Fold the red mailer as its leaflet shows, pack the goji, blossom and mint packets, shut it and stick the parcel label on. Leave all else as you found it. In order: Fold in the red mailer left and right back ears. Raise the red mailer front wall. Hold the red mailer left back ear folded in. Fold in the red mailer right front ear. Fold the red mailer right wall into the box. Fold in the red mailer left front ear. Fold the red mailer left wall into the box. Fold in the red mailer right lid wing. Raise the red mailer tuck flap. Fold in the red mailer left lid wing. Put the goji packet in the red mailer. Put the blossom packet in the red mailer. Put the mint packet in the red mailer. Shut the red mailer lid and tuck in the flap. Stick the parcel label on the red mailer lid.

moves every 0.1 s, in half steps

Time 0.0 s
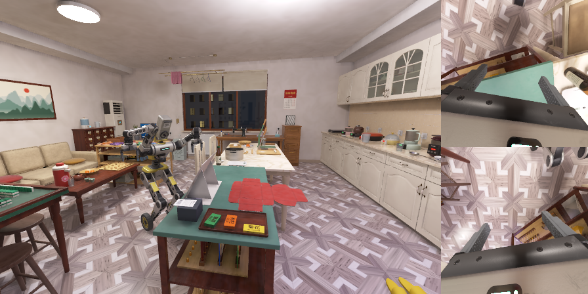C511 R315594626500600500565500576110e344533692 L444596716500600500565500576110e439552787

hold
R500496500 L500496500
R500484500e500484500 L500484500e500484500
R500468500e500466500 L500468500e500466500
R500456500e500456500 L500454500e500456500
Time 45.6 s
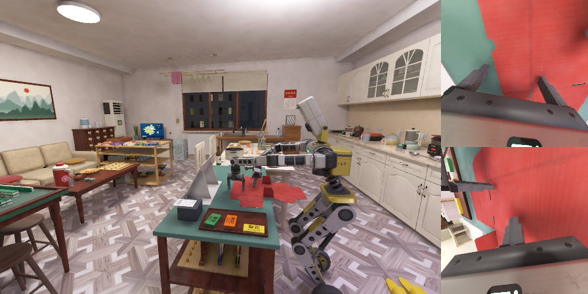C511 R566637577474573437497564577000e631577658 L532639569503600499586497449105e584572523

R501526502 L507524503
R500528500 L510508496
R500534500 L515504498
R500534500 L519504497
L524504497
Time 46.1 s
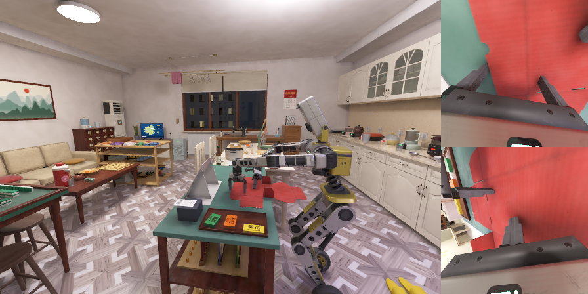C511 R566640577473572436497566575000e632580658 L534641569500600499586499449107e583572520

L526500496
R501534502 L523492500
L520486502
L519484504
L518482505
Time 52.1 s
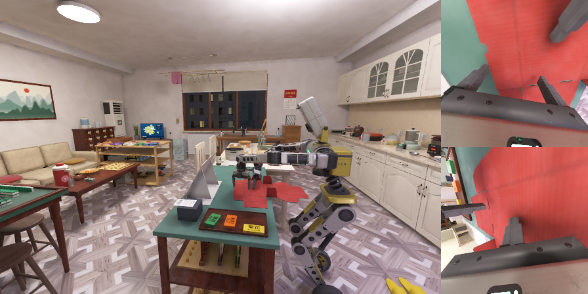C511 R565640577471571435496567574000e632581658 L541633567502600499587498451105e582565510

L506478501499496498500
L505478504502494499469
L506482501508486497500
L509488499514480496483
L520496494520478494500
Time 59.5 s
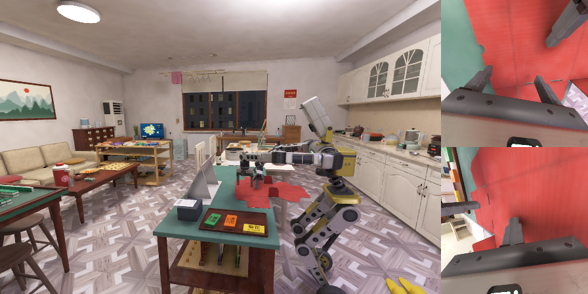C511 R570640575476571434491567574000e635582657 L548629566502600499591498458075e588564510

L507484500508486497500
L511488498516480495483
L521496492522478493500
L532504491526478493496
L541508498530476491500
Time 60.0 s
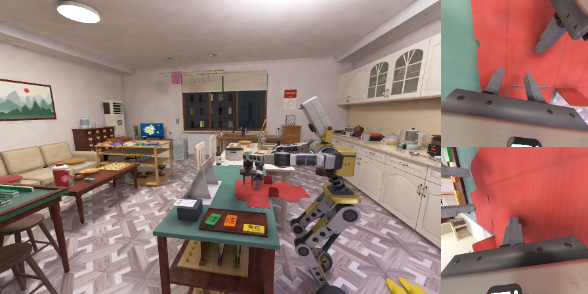C511 R570640575476571434491567574000e635582657 L555627565504598517597500476044e588563496

L545512507531476490500
L540518503531484490500
L533526493529494494500
L525534491512500497500
L518542496493500500500
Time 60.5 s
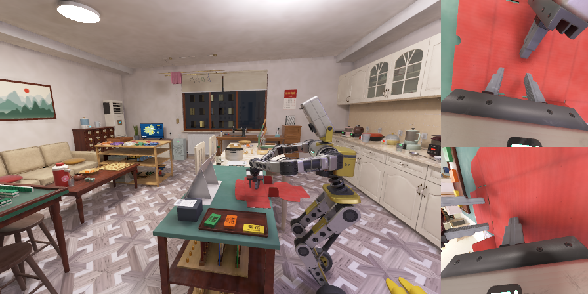C511 R570640575476571434491567574000e635582657 L564631564506592538599499485044e590570480

L512544500
L507538500
L502524499499500498500
hold
L496504500
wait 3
L494504499
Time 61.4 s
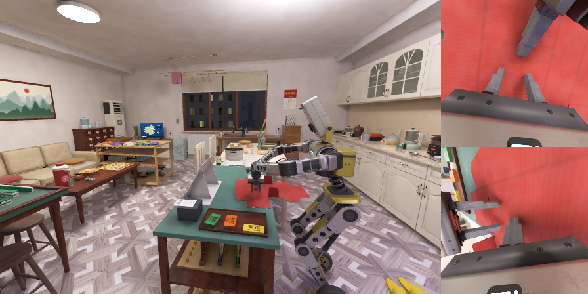C511 R570640575476571434491567574000e635582657 L567638565506594534599499485044e590572481

L490506499
hold
hold
hold
R507540500 L455486500480518506531e487476551
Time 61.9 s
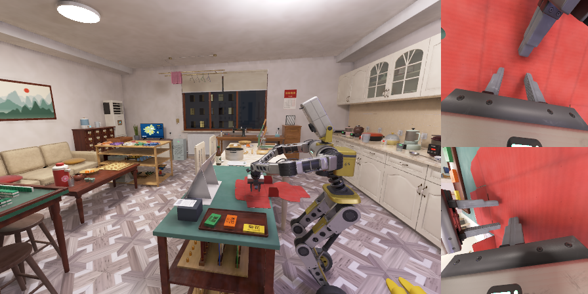C511 R570640575476571434491567574000e635582657 L566639564506594534599499485044e590572481

R507522500 L412470499461534510540e478460601
R507506500 L402464505459538509540
R507492500 L411468504461534510525
R511486495503498498500 L425492509472524508500
R518488487503496501500 L444532521486512504500
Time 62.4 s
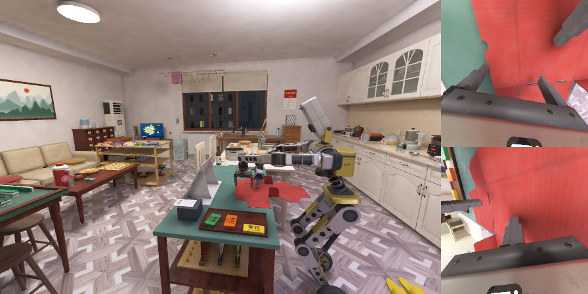C511 R571638575478573436493565576000e635579657 L544632565503600501591497458105e588566510

R519498486503494501500 L460556523
R512514490500496500500 L479538516
R505532497
R502544499 L498504501
R500552500 L497504499498500501500
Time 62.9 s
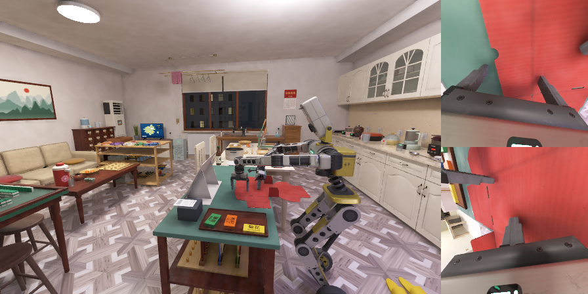C511 R574640573479573435490565576000e635580657 L539639569503600499590497457105e591572523

R501554502 L497506499
hold
hold
hold
L501514502
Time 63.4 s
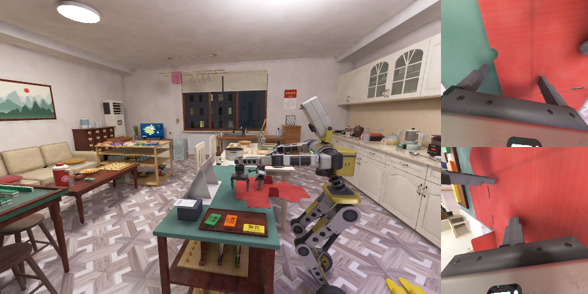C511 R574640573478571433489566574000e636582657 L539639569502600498590497457105e591572523

L508522502
L518520498
L522508498
L517498497
L518496498
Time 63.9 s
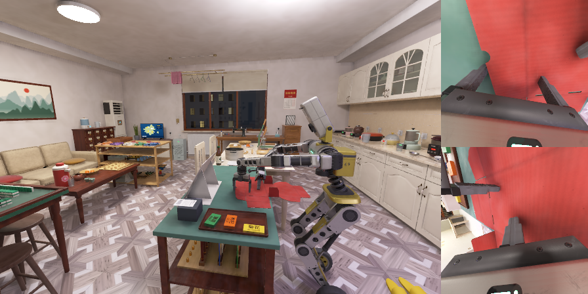C511 R574640573478571433490567574000e636582658 L542640569500600499590499457108e589571517

R500554500 L519492497
L521488499
L523486500
L526484500
L529486498
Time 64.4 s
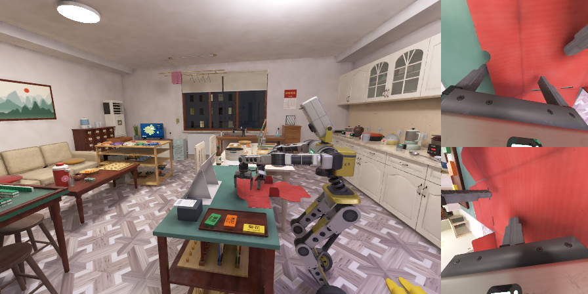C511 R574640573478571433490567574000e635582657 L545635568499600499591500458107e588567512

L532488499497504492481
L530490495497502492500
L525492494500496493467
L516488492507488493500
L516492488514482491486
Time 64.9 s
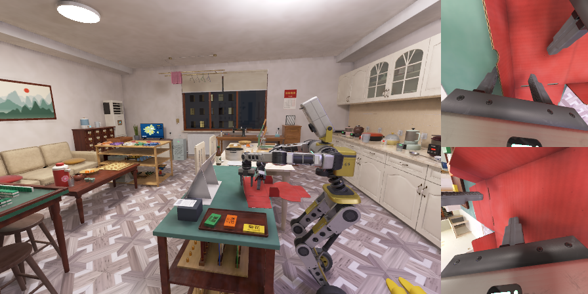C511 R574640573478571433489567574000e635582657 L551630567502600501593499462062e588564506

L518492484522478493500
L527496483526476493495
L535500492530474491500
L543506501530476488500
L542514500531486490500
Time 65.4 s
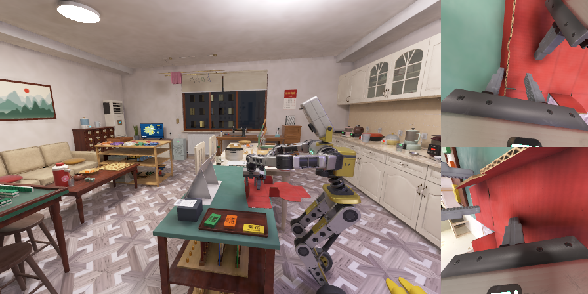C511 R574640573478571433489566574000e635582657 L559628564504596526599500484045e589565486

L538522497528496492500
L530534495511500495500
L524542497493500497500
L519550497489500497500
L518558496
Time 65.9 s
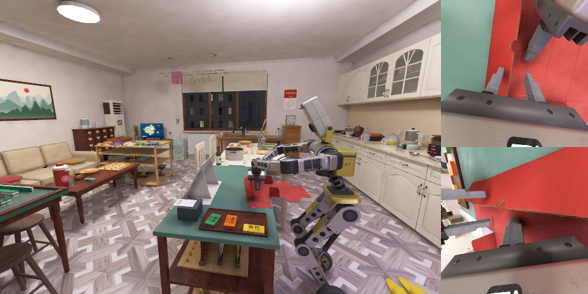C511 R574640573478571433489566574000e635582657 L566632564503593536599502486045e591569479

L517556497e498516508
Le498512508
hold
hold
hold
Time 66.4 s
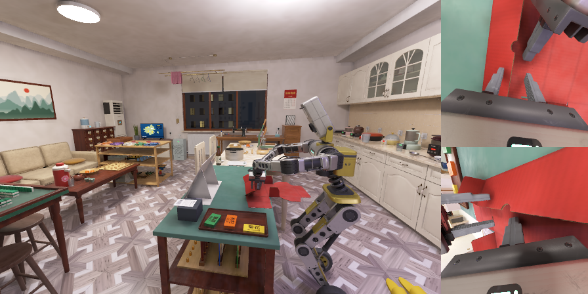C511 R574640573478571433489566574000e635582657 L567634564501593536599504487044e591568478

hold
hold
hold
hold
hold
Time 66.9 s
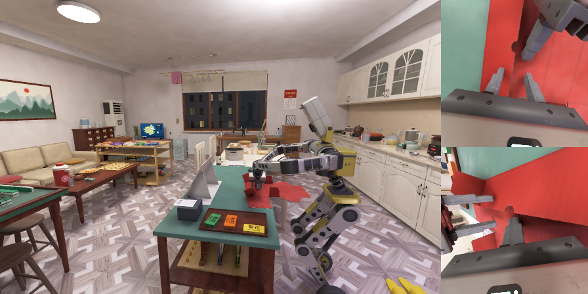C511 R574640573478571433489566574000e635582657 L568635564503594535599502486044e591569479

hold
hold
hold
hold
hold
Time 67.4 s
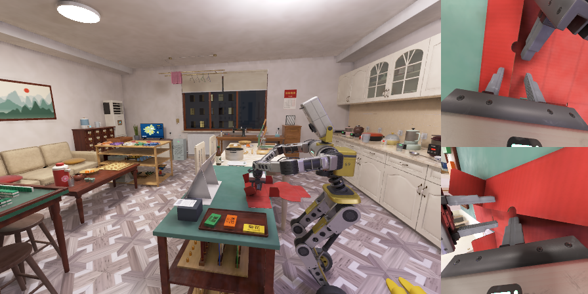C511 R574640573478571433489566574000e635582657 L568636564504594535599501486044e591569479

hold
R504514526
R509474551508500495510
R520440573513506499500
R527412566515514502521
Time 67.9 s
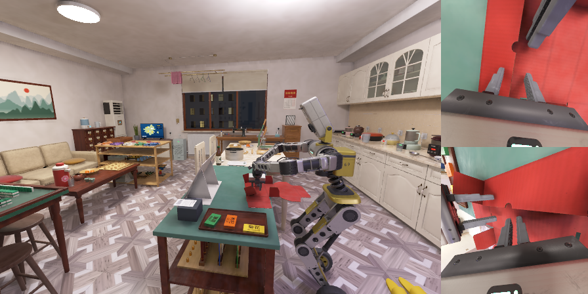C511 R575636580479574436491564576010e640576663 L568636564505594535599500486043e591569479

R540420564523522502500
R554430563528528504511e555412539
R570454555538526512500e554416530
R585478548550522520507e541438517
R591502540558516525500
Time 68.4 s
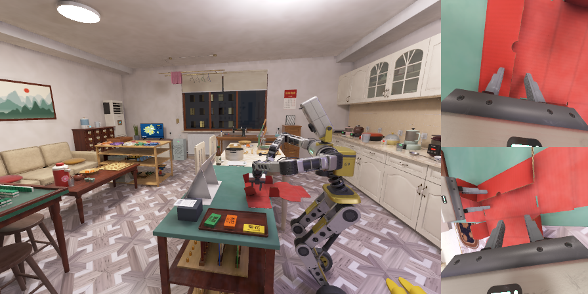C511 R593618597459586469505536593042e654555673 L568636564505594534599500486044e591569479

R584518532560512528504
R555540527549508526500
R523552521536506520500
R505540511521504511500e456518471
R499516503
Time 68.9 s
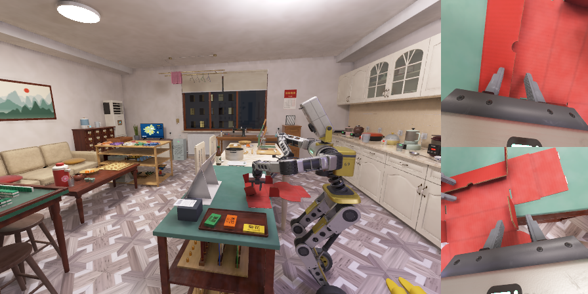C511 R606627603441581506509499600046e645557667 L568636564505594534599500486044e591569479

hold
hold
hold
hold
R496502500
hold
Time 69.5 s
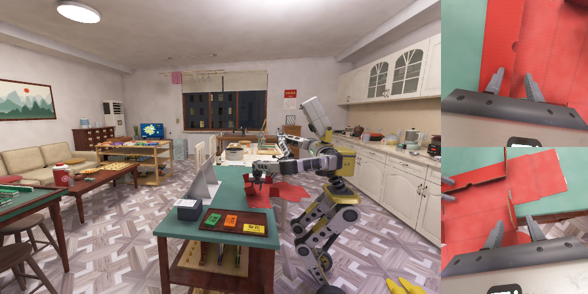C511 R605627603441581507509499600046e644556667 L568636564505594534599500486044e591569479

hold
hold
R482526502500500500494
R467546504
R474536504502500499494
R491514501500498500494
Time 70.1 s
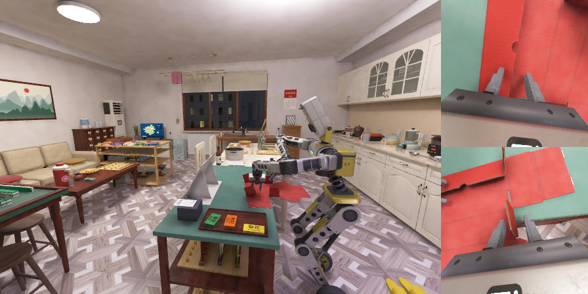C511 R601633604441581507509498600038e642560666 L568636564505594534599500486044e591569479

R497502499500498500494
R498502501500500500494
R498500501500500500494
R500502500499500498494
R498502501499500498494
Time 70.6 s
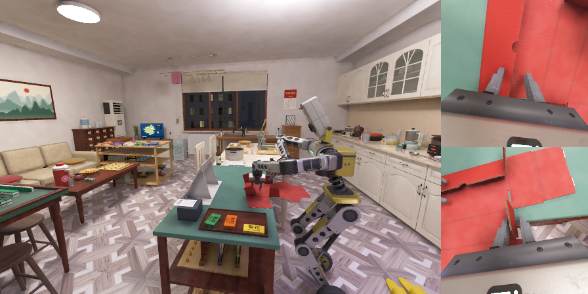C511 R601633604441581506509498600022e643561666 L568636564505594534599500486044e591569479

R498502501500500500494
R498502501500500500494
R498502501500500500494
R497502499500500500495
R497502499500500500497
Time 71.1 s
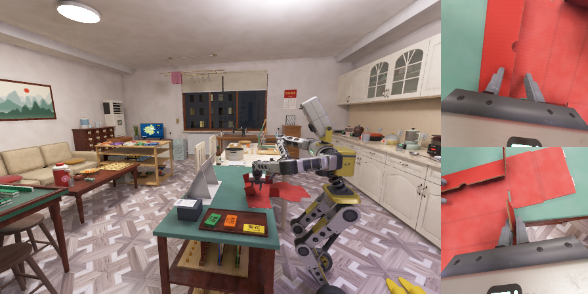C511 R601633604441581506509498600008e643561666 L568636564505594534599500486044e591569479

R498500501500500500497
R498500501500500500497
hold
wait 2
R499500503501500497504
R497498502501500487500
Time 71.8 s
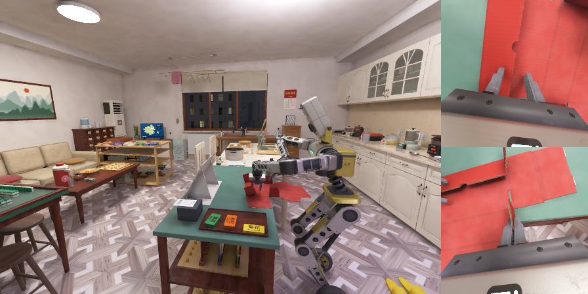C511 R601633604441581506509499600002e643561666 L568636564505594535599500486044e591569479

R492494503498500475500
R486492504498502463500e496460490
R484490505497502457500e492458484
R480490506495502451500
R475490506494502445500
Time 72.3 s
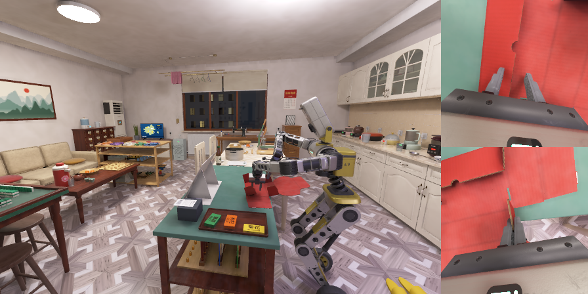C511 R598631604467594504508499600002e641552663 L568636564504594535599501486044e591569479

R474494504494502442500
R473498503495502444500
R472504504494502445500
R471510502495502447500
R471516502496502448500
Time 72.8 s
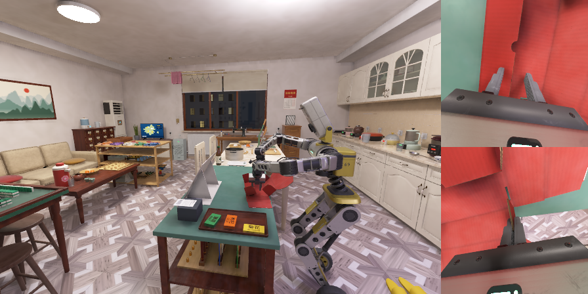C511 R592628605520598498509500600002e630557652 L568636564504594535599501486044e591569479

R471522502496502453500
R469530503497502469500
R467538504
R466544502501504509500
R466548502503504519500
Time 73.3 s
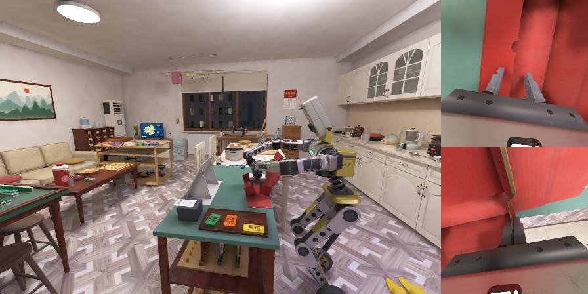C511 R584631606548588495509500600002e621565637 L568636564504594535599501486044e591569479

R473546503504502521500
R479542501503502519500
R488532500
hold
hold
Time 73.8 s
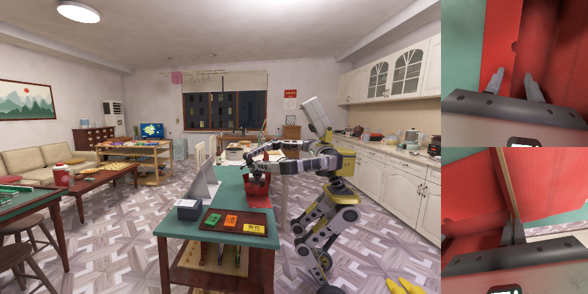C511 R579635606539592496510500599002e621566637 L568636564504594535599501486044e591569479

R500520500500500504500
hold
hold
R498528501501498506500
R497538502501496509500
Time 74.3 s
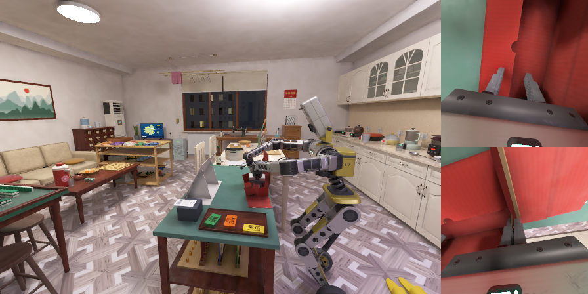C511 R579636606537593496510500600002e621566638 L568636564504594535599501486044e591569479

R497546502501496509500
R498552504500498504504 L500520496499500494500
R501552502 L491500496503498493500
R502550503 L480480494510496494503
R504548502 L472468496
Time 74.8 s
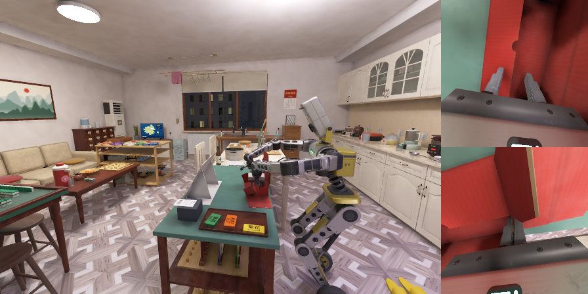C511 R578640606533594497508500600002e621567638 L566634563505592539599500487047e591570477

L468466501503498498507
L463466505
L453466501499500498496
L444452478502500499500
L442442461506500499500
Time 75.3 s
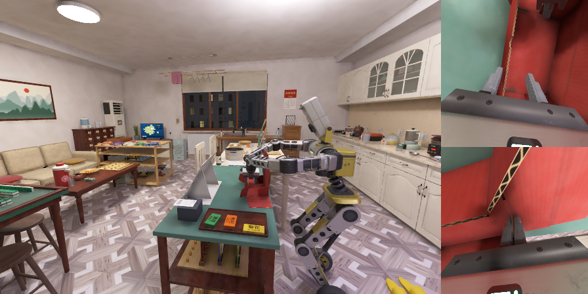C511 R578641606534594496509500600002e621568638 L557625563506591540599499488050e591567479

L461460468
L485488491503500501500
hold
hold
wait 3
L500502500
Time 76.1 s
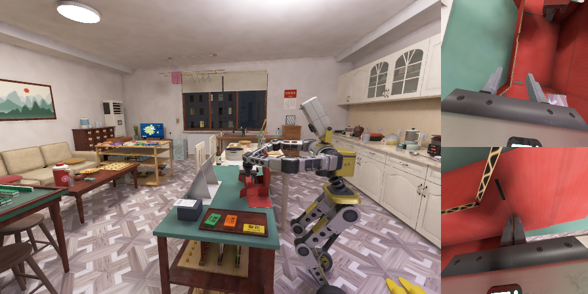C511 R578641606534594496509500600002e621568638 L551618558506590543599499488050e591566477

hold
hold
hold
L455498481482494513470
L415498459468486527460
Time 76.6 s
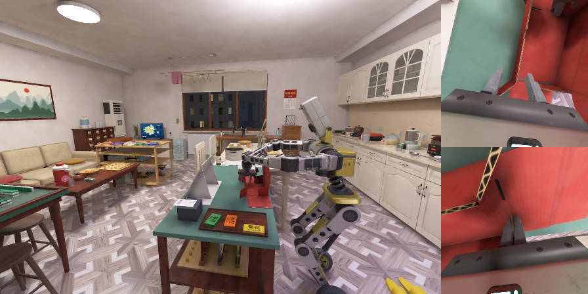C511 R578641606534594497509500600002e621568638 L545617554498593536599505491032e591564478

L415520462469486526460
L436554474477490519490
L464582492486494511500e493522526
L489592502496498505508e496530512
L502564485514498500500
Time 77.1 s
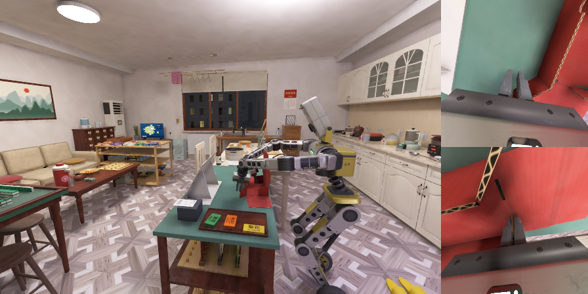C511 R578641606534594496509501600002e621568638 L534634550485596523599517496012e589566485

L506524461529500498513
L508502448537500495500
L512500452535502492522
L517502463521504489500
L519504474507506489524
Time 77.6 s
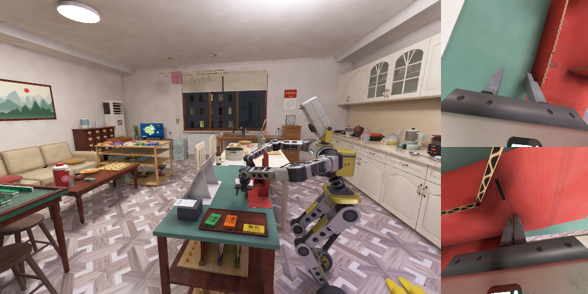C511 R578641606534594497509500600002e621568638 L537634539490588547599512499046e596573466

L520512487499510484500
L524518497498510478500
L537510514498508485500
R505530504 L552500534499504494500
L553492561
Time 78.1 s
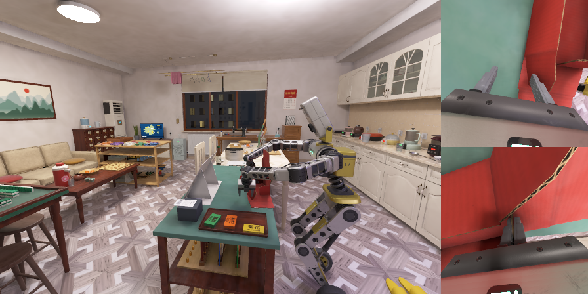C511 R578641607534594495507503600003e622568639 L546634539503589546600501492069e596573466

L541490588
L521490609
L507496616505498497461
R500530481503502501504 L507504613
L514512605506496499460
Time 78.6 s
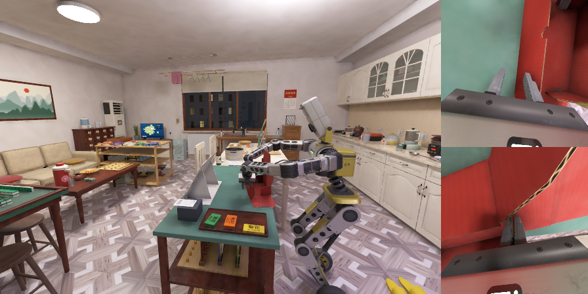C511 R579641608535594498507499600003e622568639 L549632559505589546599500489039e591573478

L498508542503494501470
hold
R501530490498502501504 L494502499
R501530490 L497502499500498500500
hold
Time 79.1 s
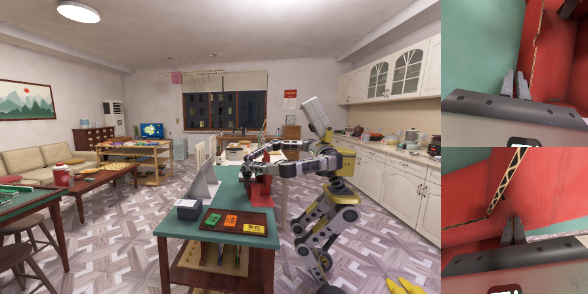C511 R579641608535594498507499600003e621568638 L550632564504588547600500492008e590573481

L498502501500500500532
L503500501
L512498500499500498539e500486496
L526494500e503484486
L535492499
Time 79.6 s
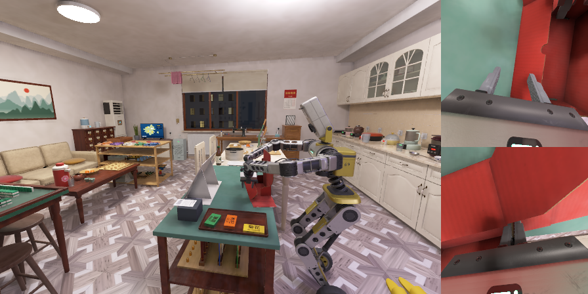C511 R579641607535594499506499600003e621568638 L553631564503589546600501493058e590571480

L528490499
L512486500
L503460501
L498436497501496497492
L497452473493472493500
